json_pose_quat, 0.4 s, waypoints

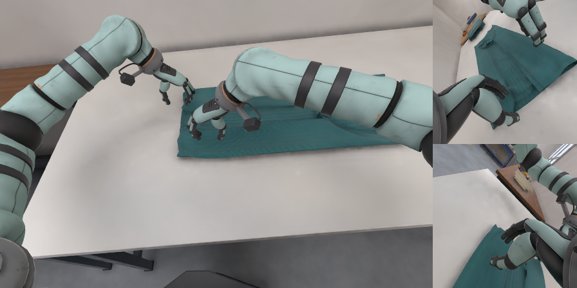R 469 165 869, 0 0 -100, -19 98 0, 39, tips 12 13 105, 18 65 105, 4 65 105. L 570 295 863, -5 12 -99, -41 90 13, 40, tips 12 -13 105, 18 -65 105, 3 -66 105. Base. Head 18 42. Camera 191 28 1267, 53 23 -81, 30 -95 -7
{"right": {"position": [0.469, 0.165, 0.869], "rotation": [0.001, -0.094, 0.996, 0.002], "gripper": 0.039, "thumb": [0.012, 0.013, 0.105], "index": [0.018, 0.065, 0.105], "middle": [0.004, 0.065, 0.105]}, "left": {"position": [0.570, 0.295, 0.863], "rotation": [0.014, 0.213, -0.975, -0.065], "gripper": 0.040, "thumb": [0.012, -0.013, 0.105], "index": [0.018, -0.065, 0.105], "middle": [0.003, -0.066, 0.105]}, "base": [0.000, 0.000, 0.000], "head": [0.315, 0.733]}

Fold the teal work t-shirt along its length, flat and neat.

{"right": {"gripper": 0.040, "thumb": [0.013, 0.013, 0.105]}, "left": {"position": [0.637, 0.287, 0.864], "rotation": [0.001, 0.266, -0.964, -0.002]}}
